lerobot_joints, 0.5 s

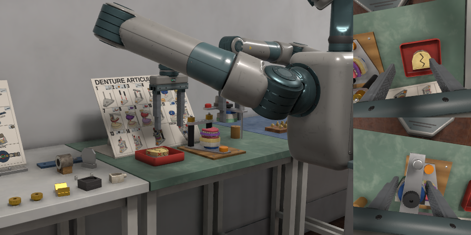R joints 99 23 -84 112 -78 96 -90, 505 -43 945, -1 -1 -100, 0 100 -1, 65. L joints 120 41 -114 113 109 -78 66, 544 207 943, 0 -1 -100, 0 100 -1, 82. Torso joints 584. Base. Camera -615 1078 1220, 78 -61 -17, -61 -79 1
{"right_j1.pos": 98.9, "right_j2.pos": 22.9, "right_j3.pos": -83.8, "right_j4.pos": 112.0, "right_j5.pos": -78.3, "right_j6.pos": 96.1, "right_j7.pos": -89.9, "right_grip.pos": 51, "left_j1.pos": 120.1, "left_j2.pos": 40.9, "left_j3.pos": -114.1, "left_j4.pos": 113.3, "left_j5.pos": 109.4, "left_j6.pos": -78.1, "left_j7.pos": 65.6, "left_grip.pos": 64, "t1.pos": 584.3, "forward.pos": 0.0, "left.pos": 0.0, "turn_left.pos": 0.0}

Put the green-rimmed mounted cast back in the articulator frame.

{"right_j1.pos": 97.8, "right_j2.pos": 15.5, "right_j3.pos": -85.0, "right_j4.pos": 102.4, "right_j5.pos": -81.4, "right_j6.pos": 95.3, "right_j7.pos": -92.5, "right_grip.pos": 43, "left_j1.pos": 119.3, "left_j2.pos": 43.7, "left_j3.pos": -115.3, "left_j4.pos": 114.2, "left_j5.pos": 107.2, "left_j6.pos": -77.9, "left_j7.pos": 64.1, "left_grip.pos": 64, "t1.pos": 585.0, "forward.pos": 0.0, "left.pos": 0.0, "turn_left.pos": 0.0}
